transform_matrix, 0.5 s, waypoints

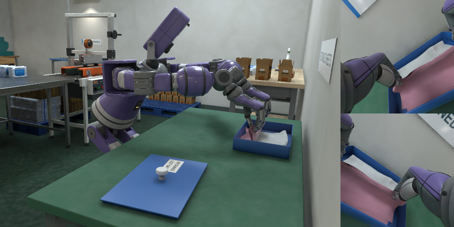R 746 -176 83, 20 3 -98, 97 13 20, 0, tips 13 36 126, 19 49 125, 3 47 126, -12 47 122. L 721 15 82, 20 3 -98, -97 -14 -20, 0, tips 15 -35 126, 20 -50 125, 4 -48 125, -12 -47 122. Base. Camera 1013 -1239 386, -51 83 -24, 85 53 3
right matrix: -0.137 0.971 0.197 0.746 0.991 0.135 0.027 -0.176 0.000 0.199 -0.980 0.083; gripper: 0.000; thumb: 0.013 0.036 0.126; index: 0.019 0.049 0.125; middle: 0.003 0.047 0.126; ring: -0.012 0.047 0.122
left matrix: 0.140 -0.970 0.198 0.721 -0.990 -0.137 0.029 0.015 -0.001 -0.200 -0.980 0.082; gripper: 0.000; thumb: 0.015 -0.035 0.126; index: 0.020 -0.050 0.125; middle: 0.004 -0.048 0.125; ring: -0.012 -0.047 0.122
base: 0.000 0.000 0.000

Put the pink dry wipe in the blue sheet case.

right matrix: -0.137 0.956 0.260 0.794 0.991 0.133 0.034 -0.170 -0.002 0.262 -0.965 0.056; thumb: 0.018 0.065 0.114; index: 0.019 0.034 0.119; middle: 0.005 0.040 0.122; ring: -0.012 0.048 0.122
left matrix: 0.141 -0.955 0.261 0.769 -0.990 -0.136 0.037 0.023 0.000 -0.264 -0.965 0.055; thumb: 0.017 -0.066 0.115; index: 0.019 -0.036 0.119; middle: 0.005 -0.040 0.121; ring: -0.012 -0.048 0.122
